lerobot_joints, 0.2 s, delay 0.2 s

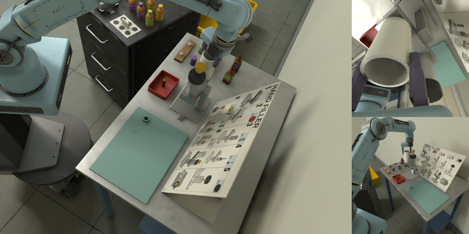R joints -6 49 -21 54 -12 94 105, 713 -28 1032, 0 1 -100, 58 -81 0, 54. Torso joints 501. Base. Camera 480 -621 1689, 13 50 -86, 99 -2 14
{"j1.pos": -6.2, "j2.pos": 49.4, "j3.pos": -21.0, "j4.pos": 54.1, "j5.pos": -11.8, "j6.pos": 94.2, "j7.pos": 105.1, "grip.pos": 76, "t1.pos": 501.3, "forward.pos": 0.0, "left.pos": 0.0, "turn_left.pos": 0.0}

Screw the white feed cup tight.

{"j1.pos": -12.2, "j2.pos": 47.7, "j3.pos": -33.1, "j4.pos": 61.6, "j5.pos": -2.8, "j6.pos": 92.0, "j7.pos": 144.4, "grip.pos": 62, "t1.pos": 501.3, "forward.pos": 0.0, "left.pos": 0.0, "turn_left.pos": 0.0}
